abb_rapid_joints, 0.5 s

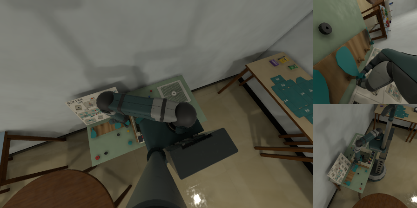R joints -58 84 96 -44 -40, 345 433 802, 45 -1 -89, 2 100 0, 5, tips 15 32 124, 16 59 126, 6 45 63. Torso joints 865. Base. Camera -8 153 1790, 34 -13 -93, -37 -93 0
MoveAbsJ [-57.7,83.6,96.2,-44.3,-40.1], vmax, fine, tool0;
g_MoveTo 4.5;
Set_thumb [15.2,32.4,124.3];
Set_index [15.7,58.8,125.5];
Set_middle [6.5,45.0,62.6];
Set_torso [865.0];
Set_base [0.0,0.0,0.0];

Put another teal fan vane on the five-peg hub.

MoveAbsJ [-49.6,74.6,110.5,-48.9,-38.1], vmax, fine, tool0;
g_MoveTo 0.0;
Set_thumb [17.3,48.9,119.1];
Set_index [18.7,42.8,119.5];
Set_middle [6.4,45.0,62.4];
Set_base [-0.1,0.0,0.0];
